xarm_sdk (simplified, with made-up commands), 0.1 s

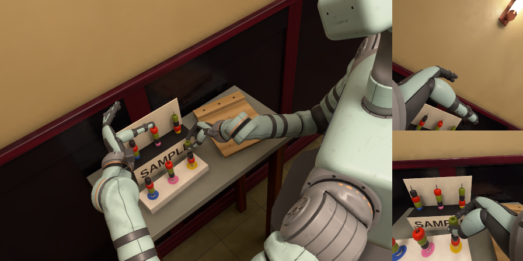R 474 -49 132, 52 51 -68, 70 -72 0, 7, tips 13 25 104, 13 51 105, 5 38 53. L 486 116 402, -7 -100 -4, -98 8 -19, 81, tips 13 10 103, 18 -89 104, 3 -89 105. Camera 17 538 962, 40 -56 -72, -87 -47 -12
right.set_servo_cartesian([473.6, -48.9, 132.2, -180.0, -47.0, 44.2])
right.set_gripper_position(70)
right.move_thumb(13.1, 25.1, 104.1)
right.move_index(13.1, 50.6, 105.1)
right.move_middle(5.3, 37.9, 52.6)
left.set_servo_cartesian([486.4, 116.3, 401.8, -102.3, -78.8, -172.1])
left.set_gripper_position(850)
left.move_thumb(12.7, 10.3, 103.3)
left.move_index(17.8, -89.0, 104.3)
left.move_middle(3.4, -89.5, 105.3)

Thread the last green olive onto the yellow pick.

right.set_servo_cartesian([473.8, -49.3, 110.8, -179.9, -46.9, 44.1])
right.set_gripper_position(0)
right.move_thumb(14.0, 39.5, 99.2)
right.move_index(15.3, 36.8, 100.1)
right.move_middle(5.2, 37.4, 53.2)
left.set_servo_cartesian([486.5, 116.5, 401.7, -102.5, -78.8, -171.9])
